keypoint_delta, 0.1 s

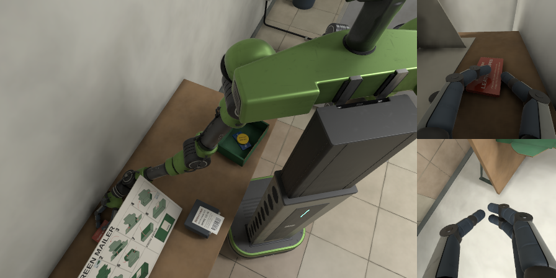R 404 1017 1006, -79 61 2, -55 -71 -44, 4, tips 0 -11 145, 12 11 147, -12 10 146. L -464 1226 240, -24 33 -91, -94 16 31, 35, tips 0 34 145, 12 -1 144, -12 -35 147. Base. Camera 2043, -1 88 48, 100 1 0

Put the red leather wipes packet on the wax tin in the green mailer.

R500500500498497498503503502t500500500i500499500m500500500 L505488505512491494485499504t500494499i500499500m500509499 B500500500
